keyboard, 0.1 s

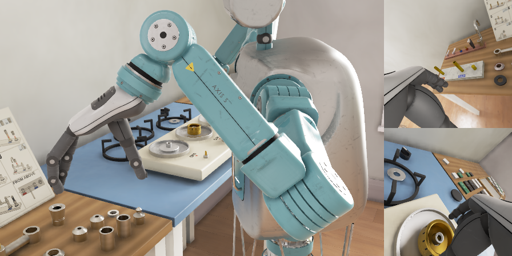R 83 538 1761, 0 100 0, 14 0 99, 62, tips 15 -5 124, 15 99 126, 6 44 74. L -137 286 619, 0 100 0, 97 0 24, 96, tips 15 12 123, 21 -106 124, 4 -106 125. Base. Camera 628, -1 33 95, 100 2 0

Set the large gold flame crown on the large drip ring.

R> d9 r7 w6 e2 x1
